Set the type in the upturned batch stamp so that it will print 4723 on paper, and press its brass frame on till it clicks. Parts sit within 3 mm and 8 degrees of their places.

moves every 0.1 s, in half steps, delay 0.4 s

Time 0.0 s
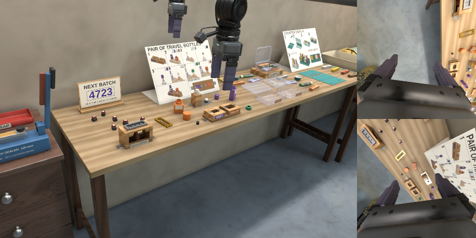C528 R498564560496600498477501597094e541456610 L537576451500600500477500597094e591478410

hold
B501500503
B504498511
B508497523
B512496534
B515494544
B518493553
B521492561
B523492567
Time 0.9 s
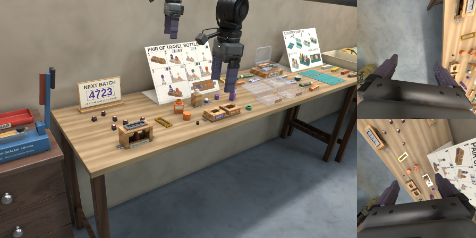C528 R493564552496600498472501596094e536456606 L537576445500600500473500596094e592478408

B525492571
B526491575
B526491577
B526491576
B526491573
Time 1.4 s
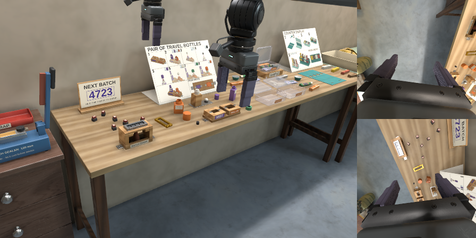C528 R475564514497600497451501587094e506456578 L542576420499600500452500588094e603478396

B524491570
B522492565
B520493558
B517494549
B514495540
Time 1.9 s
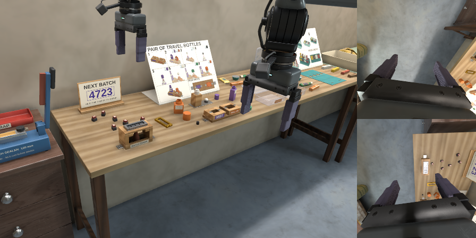C528 R464564456498600496427501568094e472456522 L557576387499600500427500568094e625478384

B510496530
B506498519
B503499508
hold
hold
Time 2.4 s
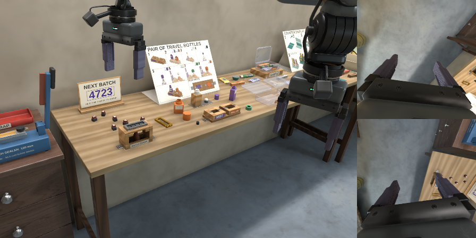C528 R467564425499600496416501554094e463456493 L570576373499600500416500555094e636478381

hold
hold
hold
R497502514502510499460
R494504528502522499460
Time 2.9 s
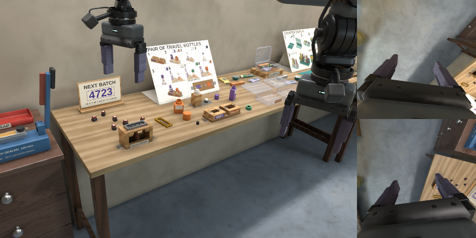C528 R468564421499600496415501553094e462456486 L572576371500600500415500553094e639478380

R490510547503538498460
R485518562505552497500
R484528575505562497500
R484538582505568497460
R484546582506572498467
R483550580508572497500
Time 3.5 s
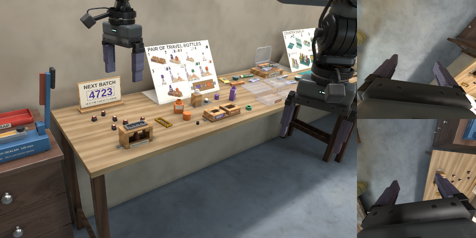C528 R466565426499600498425501566094e463453489 L572576371500600500415500553094e639478380

R483554580509572499500
R482556579508572502500
R484560577508572502500
R484562577508572502500
R484564577509572503500
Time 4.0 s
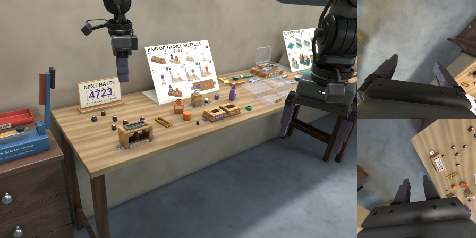C528 R462576448502600503481498598035e465450495 L572576371499600500415500553094e639478380

R484566577510572505500
R484568577510572505500
R485568576510572505500
R484570575512572507500
R484574575512570507500
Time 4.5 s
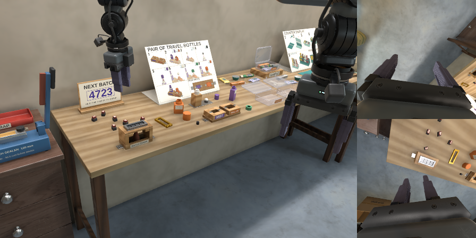C528 R457595472505599509555489583035e463459497 L572576371499600500415500553094e639478380

R484576575511570510500
R484578575512572511500
R485578572512570511500
R485576569511564510500
R488566558510554508500
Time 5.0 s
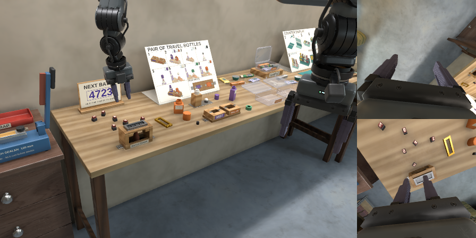C528 R453613492508599515593487534035e460471497 L572576371500600500415500553094e639478380

R492556546510544508500
R492544529507530507500
R495532518503518505500
R497516507
R499504503500502500500
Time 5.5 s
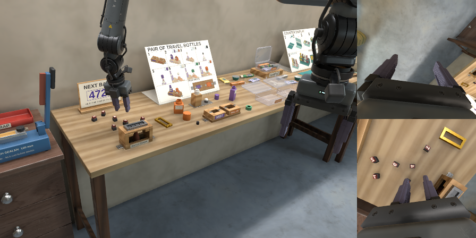C528 R448635512511597521595497468035e461496496 L572576371500600500415500553094e639478380

hold
hold
R503516505500498500500
R506532513
R511538517500498500500
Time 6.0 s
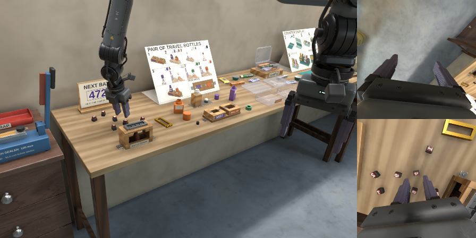C528 R448641516511597522590500456035e463501496 L572576371500600500415500553094e639478380

R508536516
R505526511501498502500
R503514508
R499506503
hold
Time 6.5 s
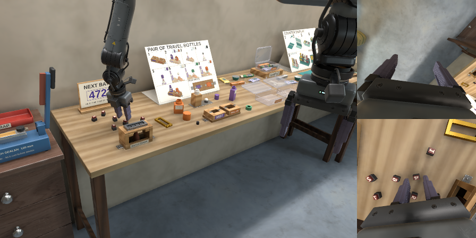C528 R449648518511597522591499458035e465508496 L572576371500600500415500553094e639478380

hold
R502500499500500500465
hold
hold
hold
hold
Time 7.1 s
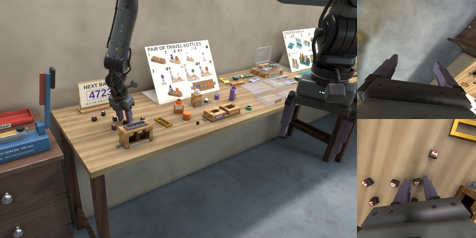C528 R450651520510597522591500458035e466511496 L572576371500600500415500553094e639478380

hold
hold
hold
R502484496497492499500
R505468492494480499500
R507460486491464497500
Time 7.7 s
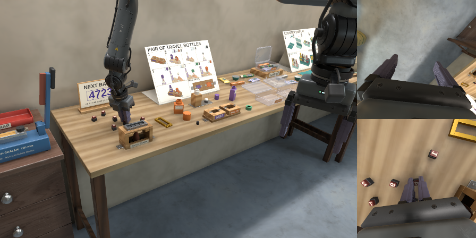C528 R450651519510597522591500458014e466511496 L572576371500600500415500553094e639478380

R514462477488448493500
R519464471487434494500
R521464470486426497500
R521468470487426499500
R520472468487426499500
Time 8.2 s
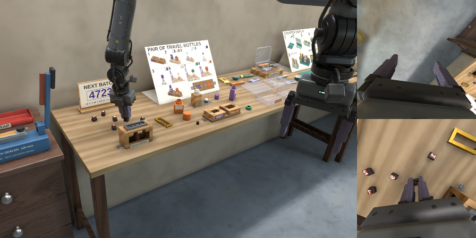C528 R451644517507598519598497478014e463503497 L572576371499600500415500553094e639478380

R520474468488424500500
R521474470491424504500
R523476469493424504500
R521478467493424504500
R521480470494424506500
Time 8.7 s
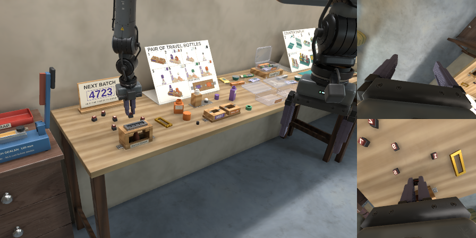C528 R457634507498600508584497554014e461489497 L572576371500600500415500553094e639478380

R521482470495424508500
R521484467497424509500
R520484468499424513500
R518486469500426514500
R519490471500430514500
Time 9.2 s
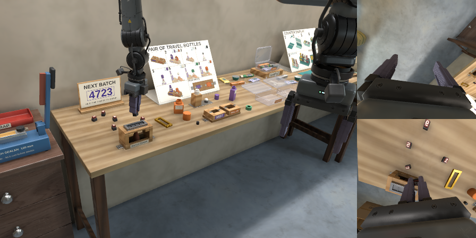C528 R463628499490600498527504596014e460483497 L572576371500600500415500553094e639478380

R517494475500440512500
R515498479502450511500
R509502485501464509500
R508506490499476506500
R505506497499488503500
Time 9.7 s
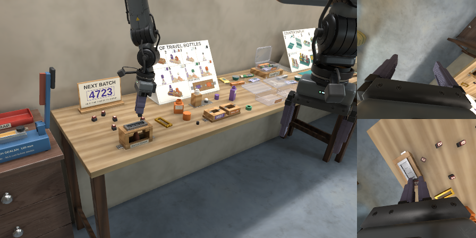C528 R468625491483598490466504594014e460483497 L572576371500600500415500553094e639478380

hold
hold
hold
R500506500500498500500
R500514500
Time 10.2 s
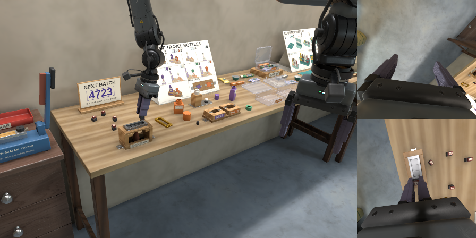C528 R470626488480597485443501582014e460485497 L572576371500600500415500553094e639478380

R500516500
R497516499
R500518500
R500516500
R500514500
R500510500
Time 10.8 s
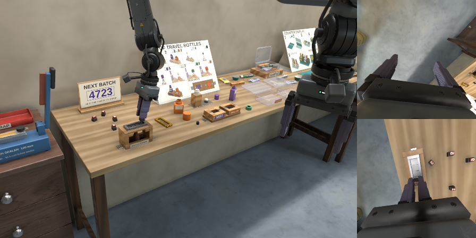C528 R470629488480597485442501582014e461487497 L572576371500600500415500553094e639478380

R500506500
hold
hold
R500500500500500500521
hold
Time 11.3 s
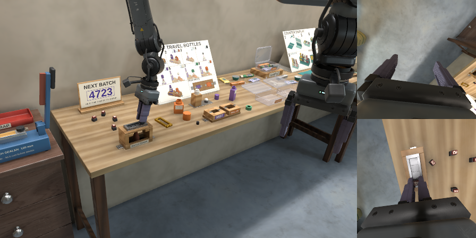C528 R470632488480597485442501582014e461491497 L572576371500600500415500553094e639478380

hold
hold
hold
hold
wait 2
R497482502500502500500
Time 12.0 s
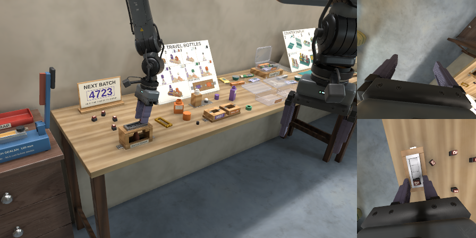C528 R470632488480597485442501582035e461492497 L572576371500600500415500553094e639478380

R490460507503506501500
R466448522504520502500
R442450535504536502500
R416472555504552507500
R395500566505564511500
R391524571503568512500
R391536571503568515500
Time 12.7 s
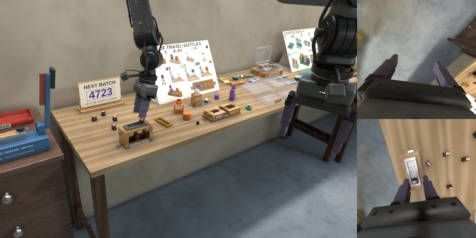C528 R467625490479597488449499586035e460484497 L572576371500600500415500553094e639478380

R394546569502564518500
R403552563500560519500
R420552552498550518500
R435548543499540517500e515576493
R456540528500526512500
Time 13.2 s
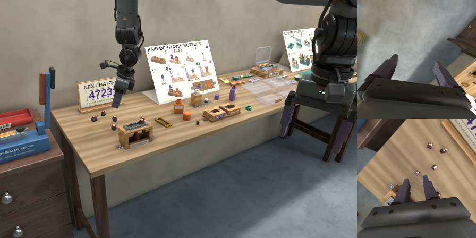C528 R436627510467594510511494599035e461488497 L572576371499600500415500553094e639478380

R476532511498514508500
R488518508501508504500
R497508502
hold
hold
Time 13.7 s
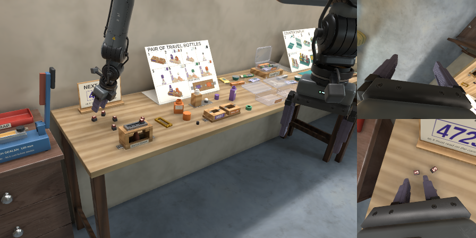C528 R418640522460589522548499588035e464505496 L572576371500600500415500553094e639478380

hold
R492514503
R484530508
R482536512
R482532512
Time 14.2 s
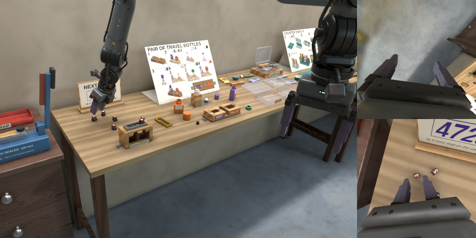C528 R417641522459588524550500587035e465507496 L572576371500600500415500553094e639478380

R485522507
R492514503
R496506501
hold
hold
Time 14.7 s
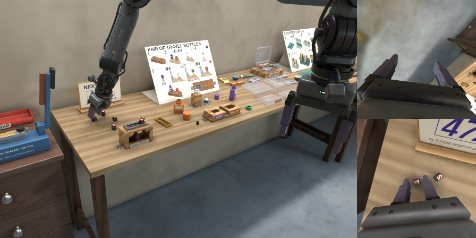C528 R413649525459588524550500587035e469517496 L572576371500600500415500553094e639478380

R501500502500502500465
hold
R500500500
hold
hold
hold
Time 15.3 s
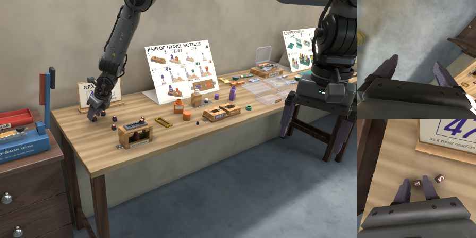C528 R412650525459588524550500586035e470520496 L572576371500600500415500553094e639478380

hold
hold
R506484494499494498500
R517466486499488498500
R536450472499476496500
R563446454499462491500
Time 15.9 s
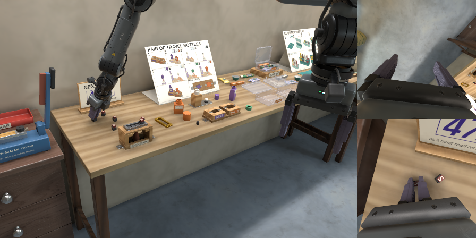C528 R412650525459588524550500586014e470520496 L572576371500600500415500553094e639478380

R582446439497452492500
R596448431497444492500
R601454427497438495500
R601458425496436498500
R601464425497438502500
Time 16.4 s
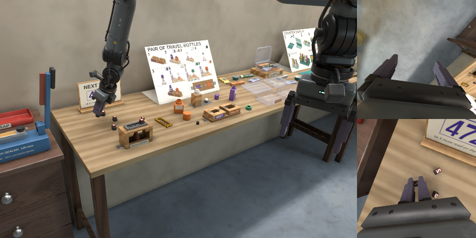C528 R421640519459590516534499594014e464504497 L572576371499600500415500553094e639478380

R598468427496440505500
R587478436497446507500
R573486448497456507500
R551498462497468507500
R532506477498478504500
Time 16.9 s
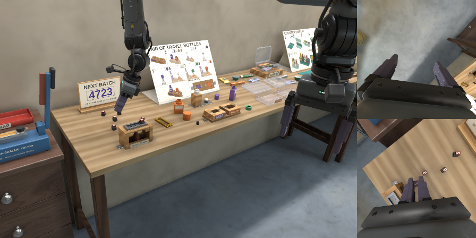C528 R448627498460591491478500597014e461489498 L572576371500600500415500553094e639478380

R518508488
R507504496498498501500
R499502498
hold
hold
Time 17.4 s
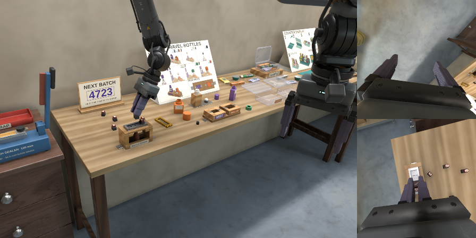C528 R466625486462589474443500582014e461493498 L572576371500600500415500553094e639478380

hold
R500506500
R499512498
R499516498
R500518500
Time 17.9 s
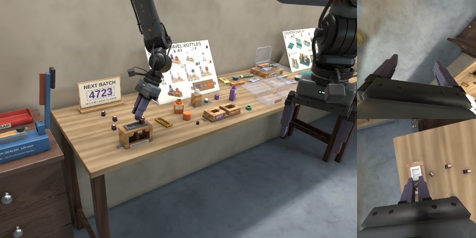C528 R466625485461588473443500582014e462494498 L572576371500600500415500553094e639478380

R502518499
R500516500
R500514500
R500510500
R500508500
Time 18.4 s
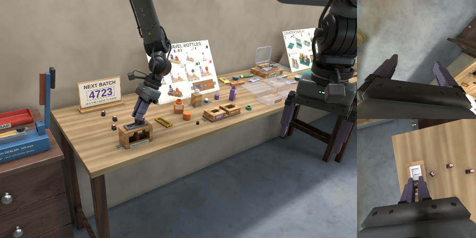C528 R466629485461588473443500582014e462497498 L572576371500600500415500553094e639478380

hold
hold
R500500500500500500521
hold
hold
hold
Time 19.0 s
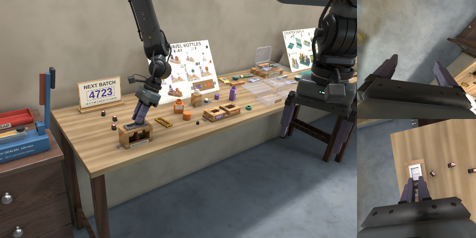C528 R466632485461588473443500582014e463500498 L572576371500600500415500553094e639478380

hold
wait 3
R499484503
R498464504
R487442513500504500500
R477430527502510499500
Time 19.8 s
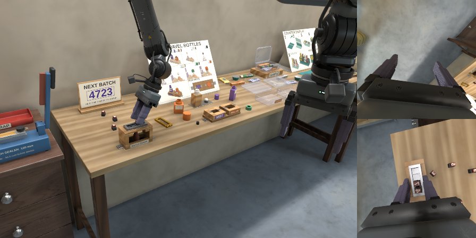C528 R466632485461588473443500582035e463500498 L572576371500600500415500553094e639478380

R460432552501516497500
R444444572501524497500
R432468587501528497500
R427494593502530499500
R430516593502532499500
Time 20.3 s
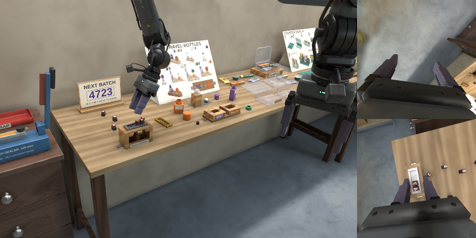C528 R462618490460589476447500585035e460484498 L572576371499600500415500553094e639478380

R431530592500532500500
R431542588499530503500
R436552585501528502500
R444564575501526502500
R450572563499522503500e520588509
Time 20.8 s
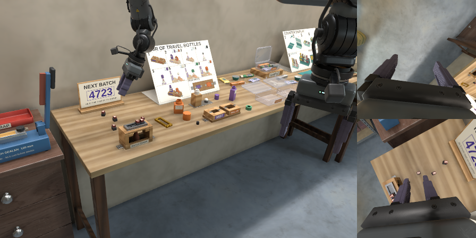C528 R445614512457589487470500595035e460480499 L572576371499600500415500553094e639478380

R466572546501516502500
R479564526501510502500
R489548517501506502500
R497534507
R498520501
